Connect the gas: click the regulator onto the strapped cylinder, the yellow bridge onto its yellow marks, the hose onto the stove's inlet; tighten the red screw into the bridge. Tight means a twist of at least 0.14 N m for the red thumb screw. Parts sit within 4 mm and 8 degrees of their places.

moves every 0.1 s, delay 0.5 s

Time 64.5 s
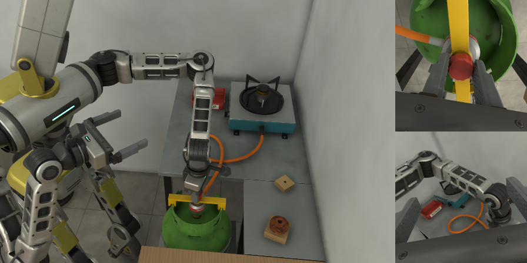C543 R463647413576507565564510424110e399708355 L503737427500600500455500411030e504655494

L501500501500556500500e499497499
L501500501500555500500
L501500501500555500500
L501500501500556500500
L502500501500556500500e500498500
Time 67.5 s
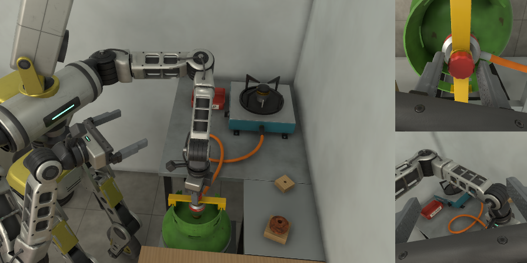C543 R463647413576507565564510424110e398708355 L503737427500600500521500598042e504654493

L499500500500445500500
L500501500500444500500e501501501
L500500500500444500500
L500499500500445500500
L500500501500445500500e501500501
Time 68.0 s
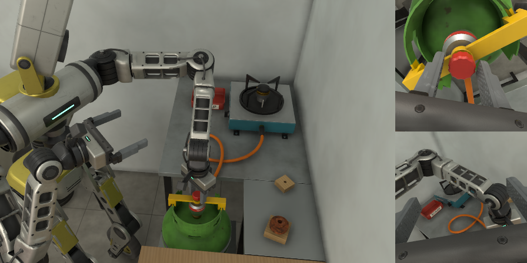C543 R463647413576507565564510424110e398708355 L503737427500600500426500567042e504654493

L500500500500444500500
L500500499500444500500
L500500500500445500500
L501500501500445500500e501498500
L500500500500444500500
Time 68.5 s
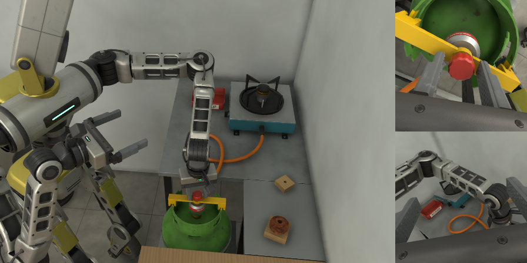C543 R463647413576507565564510424110e398708355 L503737427500600500405500469042e504655494

L500500499500444500500
L500500500500445501500
L500500501500445500500
L500500500500452500484
L500500500500491500500e500499499
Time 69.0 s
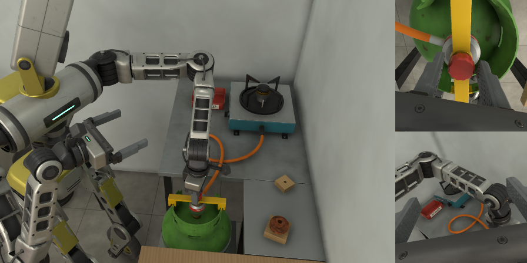C543 R463647413576507565564510424110e399708355 L503737427500600500479500402042e504655494

L500500500500532500500
L500500500500552500500
L500500500500556500500
L500500500500556500500e501495498
L500500500500555500500
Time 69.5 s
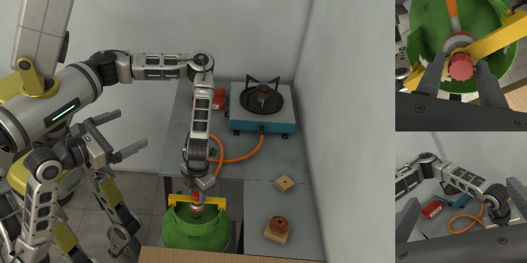C543 R463647413576507565564510424110e399708355 L503737427500600500571500430031e504657495

L500500500500555500500
L500500500500556500500
L500500501500556500500
L500500501500555500500e501498500
L500500501500555500500
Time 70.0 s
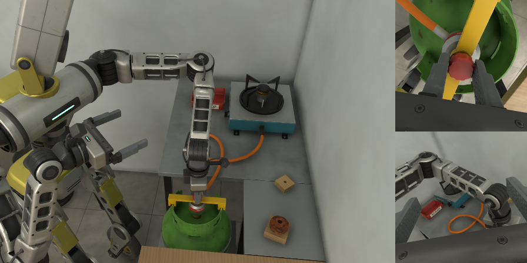C543 R463647413576507565564510424110e398708355 L503737427500600500495500400031e504655494

L501500501500556500500
L501500501500556500500e499497500
L501500501500556500500
L501500501500555500500
L501500501499555500500
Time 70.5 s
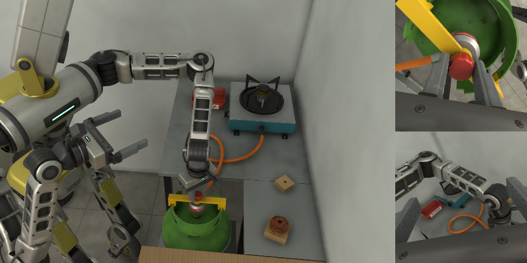C543 R463647413576507565564511424110e399708355 L503737427500600500411500454031e504655494

L501500501499556500500e500499500
L501500501500556500500
L502500501500555499500
L502500501500555500500
L502500500500556500500e500497499
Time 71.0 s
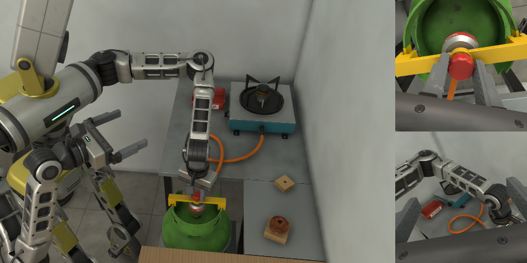C543 R463647413576507565564510424110e399708355 L503737427500600500416500554031e504654493

L502500500499556499500
L502500500499555499500
L502500500500555500500
L502500500499556500500
Re501500500 L501500500499552500500e500497500
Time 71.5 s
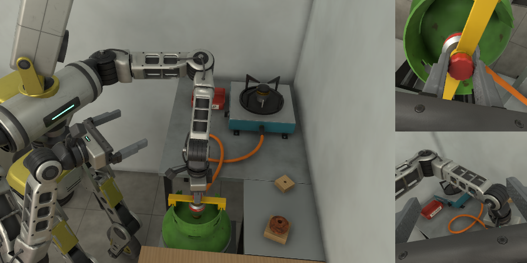C543 R463647413576507565564510424110e398708355 L503737427499600500505500600031e504654493

L501500500499532500500
L501500499500512500500
hold
hold
L501500500499476500512
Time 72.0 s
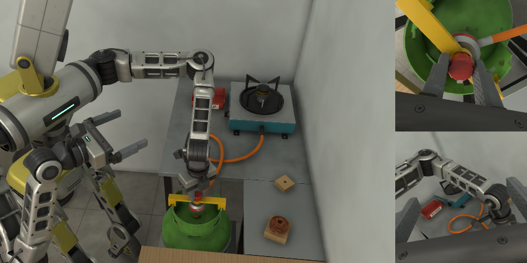C543 R463647413576507565564510424110e398708355 L503737427500600500589500546031e504654493

L501500500499453500500
L500500500500445500500
Re501500500 L500500500501444500500e500499498
L500501500500444500500
L500500500500445500500
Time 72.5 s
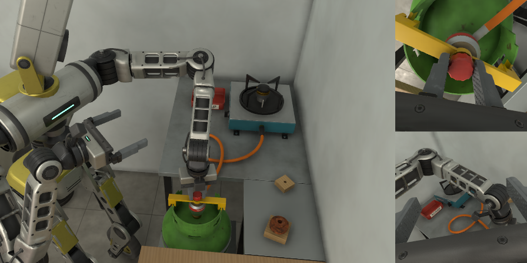C543 R463647413576507565564510424110e398708355 L503737427500600500598500518031e504653493

L500500500500445500500
L500500500500444500500e499500500
L500500500500444500500
L499500499500445500500
L500500500500445500500e500501500
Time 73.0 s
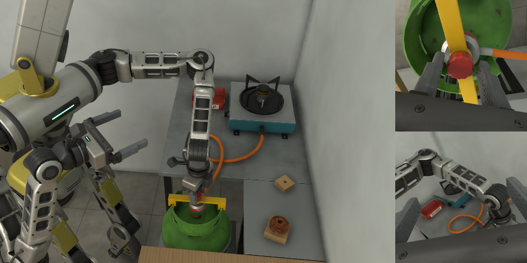C543 R463647413576507565564510424110e398708355 L503737427500600500540500591043e504654493

L500500500500444500500
L500500500499444500500
L500500500499445500500e501500501
L500500500500445500500
L500500500500444500500
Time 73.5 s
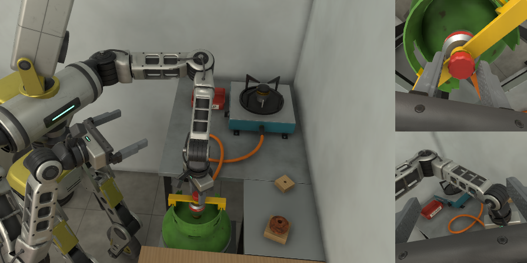C543 R463647413576507565564510424110e399708355 L503737427500600500441500581043e504654493

L500500500500444501500
L500500500500445500500e501498500
L500500500500445500500
L500500500500444500500
L500500500500444500500
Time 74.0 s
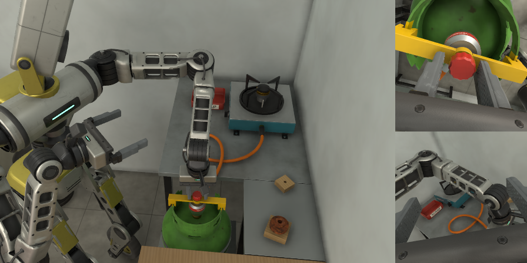C543 R463647413576507565564510424110e398708355 L503737427500600500401500490043e504655494

L500500500500444500500
L500500500500445501500e500500500
L500500500500445501500
L500500500500444500500
L500501501501452500484
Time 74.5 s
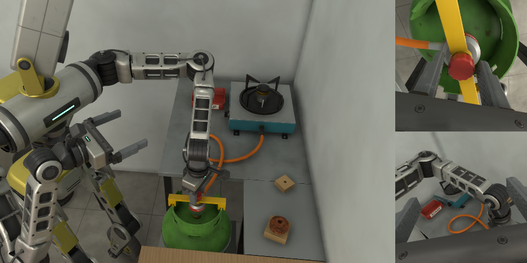C543 R463647413576507565564510424110e399708355 L503737427500600500459500409043e504655494

L500500500500491500500
L500500499500533500500e501495498
L500500500500552500500
L500499500500555500500
L500499500500555500500
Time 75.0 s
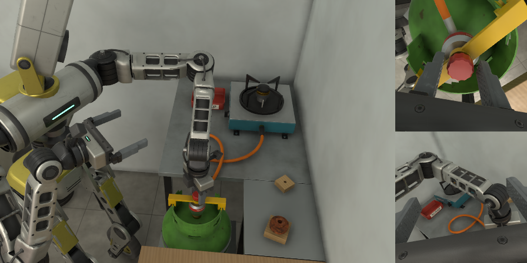C543 R463647413576507565564510424110e398708355 L503737427500600499559500419043e504656495

L500500500500556500500
L500500500500556500500e500497499
L500500501500555500500
L500500501500555500500
L500500501500556500500
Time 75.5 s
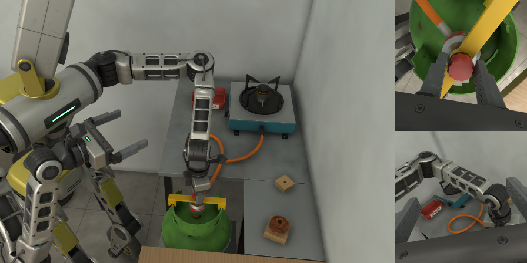C543 R463647413576507565564510424110e399708355 L503738427500600500516500401031e504656494

L500500501500556500500e501497501
L500500501500556500500
L501500501500555500500
L501500501499555500500
L501500501499556500500e499495501
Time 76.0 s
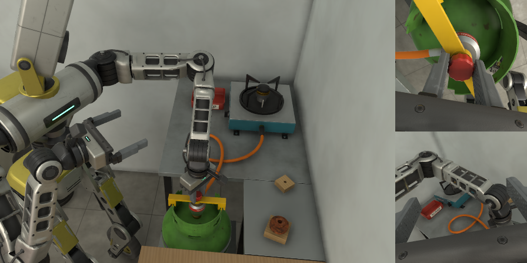C543 R463647413576507565564511424110e399708355 L503738427500600500423500437031e504655494

L501500501500556500500
L502500501500555499500
L502500501500555500500
L502500501500556500500
L502500501500556499500
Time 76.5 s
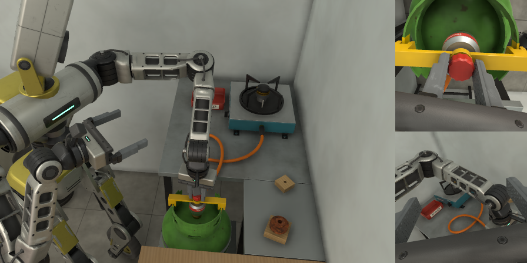C543 R463647413576507565564510424110e399708355 L503738427500600500406500535031e504655493

L502500500500555499500e500498499
L502500500500555500500
L502500500499556500500
L502500500499556499500e500498501
L502500499499556499500
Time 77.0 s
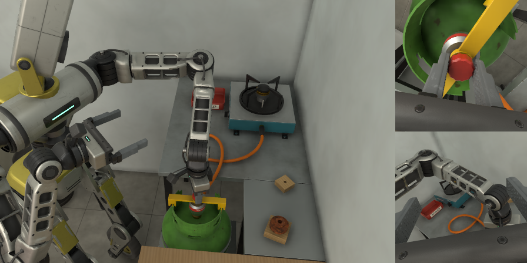C543 R463647413576507565564510424110e399708355 L503738427499600500484500599031e504654493

L502500499499552500500
L502500499499532500500
L501500499499511500500
L501500499499502500500
hold
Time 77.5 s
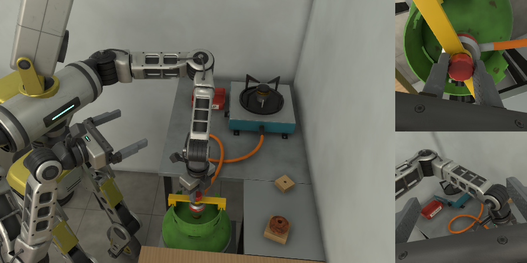C543 R463647413576507565564511424110e398708355 L503738427500600500578500563031e504654493

L501500499499496500511
L501500499499477500500
Re501500500 L500500500500457500500e500498499
L500500500500448500500
L500500500500447500500
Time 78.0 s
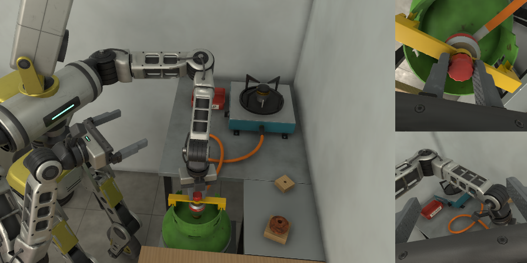C543 R463647413576507565564510424110e398708356 L503738427500600500598500518031e504654493

L500500500500447500500
L500500500500447500500e500501500
L500500500500446500500
L500500500500446500500
Re501500500 L500500500500447500500e500499500
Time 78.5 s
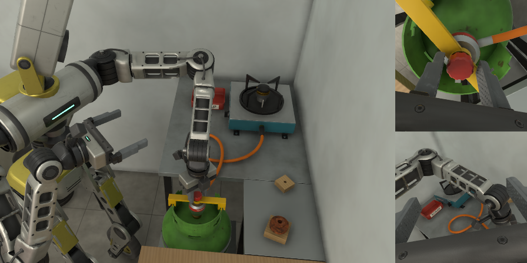C543 R463647413576507565564510424110e398708355 L503738427500600500576500565042e504653493

L500500500500447500500
L500500500500447500500
L500500500500446500500
L500500500499446500500e501500501
L500500500499447500500
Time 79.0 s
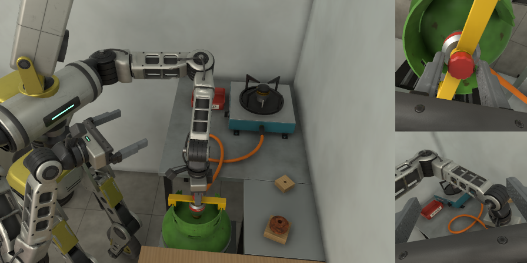C543 R463647413576507565564510424110e398708356 L503738427500600500485500599042e504654493

L500500500500447500500
L500500500500447500500
L500500500500447500500e501499499
L500500500500446500500
L500500500500446500500
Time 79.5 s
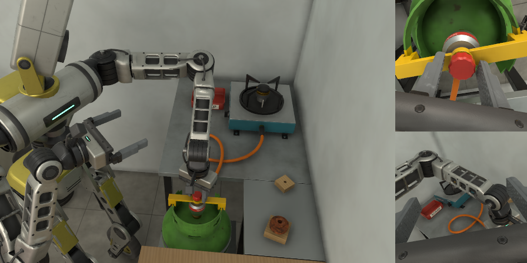C543 R463647413576507565564510424110e398708356 L503738427500600500408500540042e504655493

L500500500500447501500
L500500500500447501500e500501501
L500500500500446500500
L500500500500447500500
L500500500500454500485e500500499
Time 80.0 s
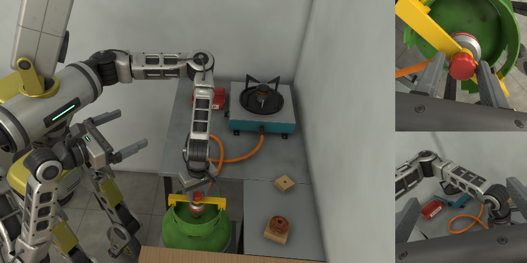C543 R463647413576507565564510424110e399708355 L503738427500600500417500444042e504655494

L500500500501491500500
L500500500500531500500
L500500500500550500500
L500500500500554500500
L500500500500554500495e501495499
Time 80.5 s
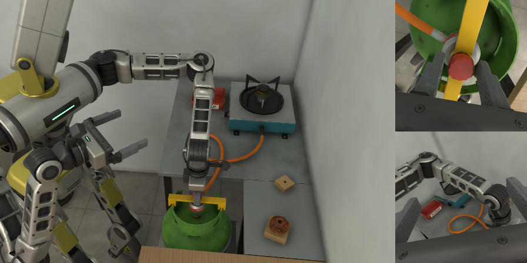C543 R463647413576507565564510424110e399708355 L503738427500600499503499400042e504656494

L500500501500553500500
L500500501500553500500
L500500501500554499500
L500500501500554499500
L500500501500554500500
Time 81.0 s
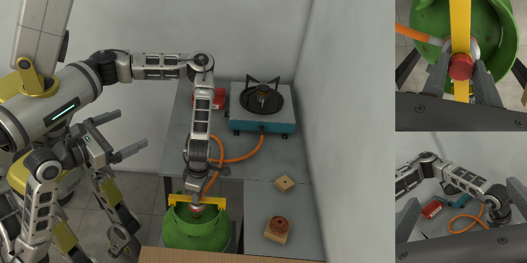C543 R463647413576507565564510424110e398708356 L503738427500600500459500409031e504656494

L500500500500553500500e501498499
L501500500500553500500
L501501500500553500500
L500501500500553500500
L500501500500554500500e501498499
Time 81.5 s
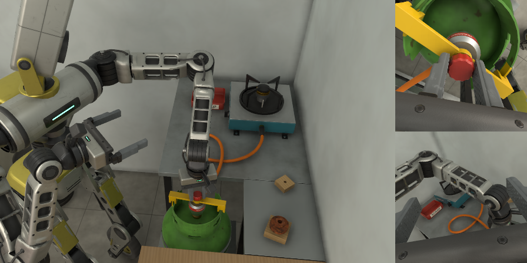C543 R463647413576507565564510424110e399708355 L503738427500600500401500486031e504655494

L501501500500554500500
L501501500500553499500
L501501500500553499500
Re501500500 L501501500500553500500e500497499
L501501500500554500500
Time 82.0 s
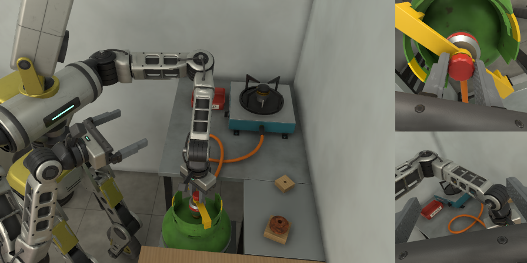C543 R463647413576507565564510424110e398708355 L503738427500600500435500576031e504655493

L501501500499554499500
L501501500499553499500
L501502500500553500500
L501502499500550500500e500499499
L501502499500532500500
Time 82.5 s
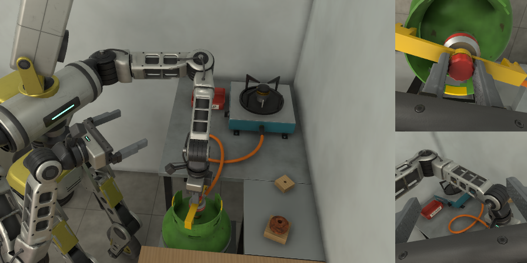C543 R463647413576507565564510424110e398708356 L503738427499600500529500596031e504654493

hold
hold
hold
L501502499500478500512
L501502499500457500500
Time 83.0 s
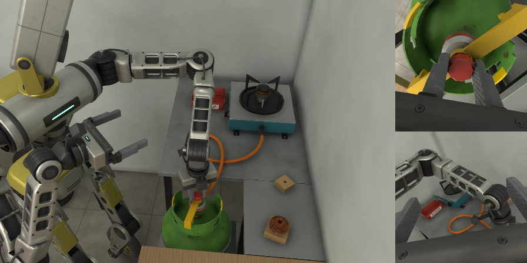C543 R463647413576507565564510424110e398708356 L503738427500600500596500528031e504654493

L500501500500449500500e500500500
L499500500500448500500
L499500500500449500500
Re501500500 L500500500500449501500e500499500
L500499500500448500500
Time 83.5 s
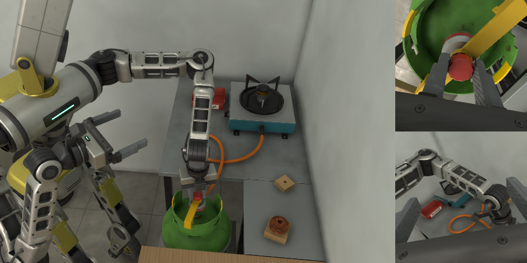C543 R463647413576507565564510424110e398708356 L503738427500600500595500530039e504654493

L500499500500448500500
L500500500500449500500
L500501500500456500483
L500500500500492500500
Re501500500 L500500500500530500500e500497499
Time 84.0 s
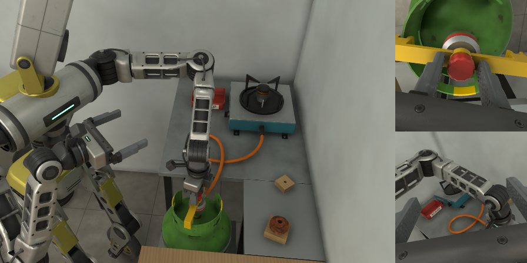C543 R463647413576507565564510424110e398708356 L503738427500600500530500596043e504654493

L500500500499548500500
L500500500499552500500
L500500500500552500500
L500500500500551500500
L500500500500551500500e500498498
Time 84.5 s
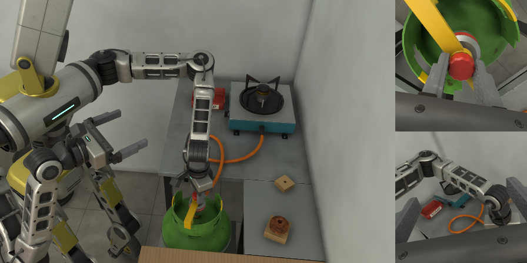C543 R463647413576507565564510424110e398708356 L503738427500600500461500592031e504655493

L500500500500551500500
L500500500500551500500
L500500500500548500500
L501500500500531500500
hold
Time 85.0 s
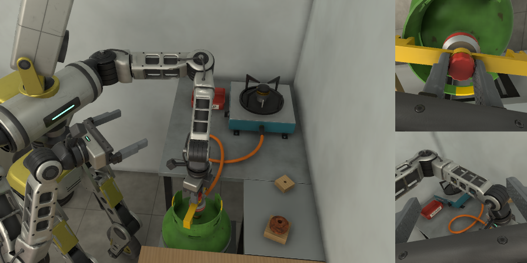C543 R463647413576507565564510424110e398708356 L503738427500600500551500586031e504654493

hold
hold
Re501500500 L500500501500478499512e500497500
L500500501500454499500
L500500500500446500500
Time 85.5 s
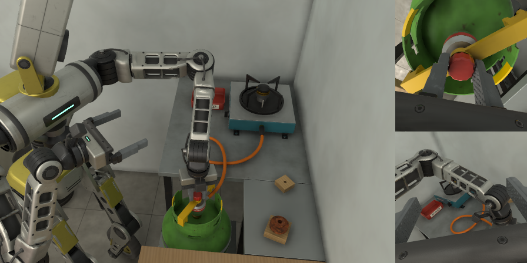C543 R463647413576507565564510424110e398708356 L503738427499600500598501520031e504654493

L500500499500445500500e500501500
L500500500500445500500
L500500500500445500500
Re501500500 L499500500500444501500e500499500
L500500500500444500500
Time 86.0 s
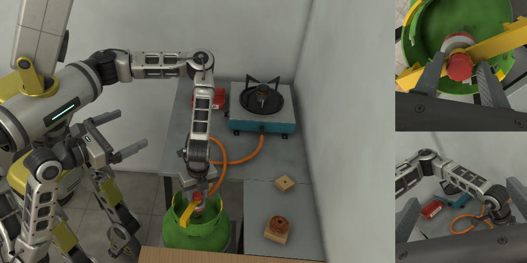C543 R463647413576507565564510424110e398708356 L503738427500600500586500550043e504654493

L500500500500445500500
L500500500500445500500
L500500500500445500500e501501500
L500500500500445500500
L500500500500445500500
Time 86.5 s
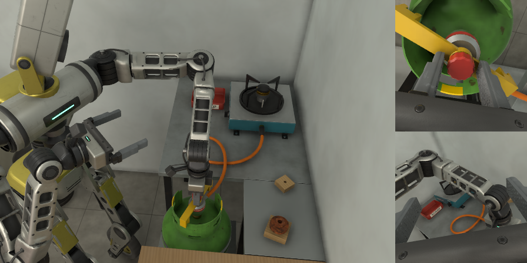C543 R463647413576507565564510424110e398708356 L503738427500600500500500600043e504654493

L500500500500444500500e501500500
L500500500500444500500
L500500500500445500500
L500500500500445500500
L500500500500445500500e501498500
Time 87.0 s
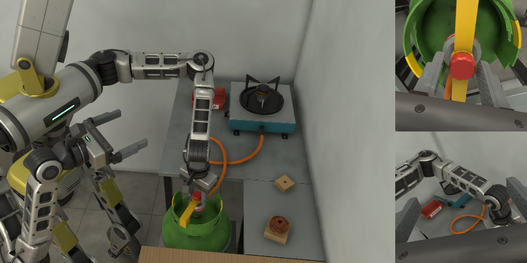C543 R463647413576507565564510424110e399708356 L503738427500600500414500551043e504655493

L500500500500445500500
L500500500500444500500
L500500500500444500500
L500500500500445500500
L500500500500445500500e500500500
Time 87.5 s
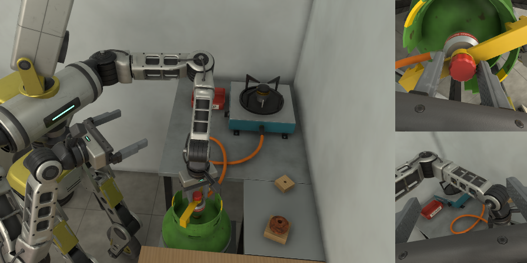C543 R463647413576507565564510424110e399708356 L503738427500600500413500451043e504656494

L500500500500445500500
L500500500500445500500
L500501500500452501482
L500500500500491501500
L500500500500532500500e501495498
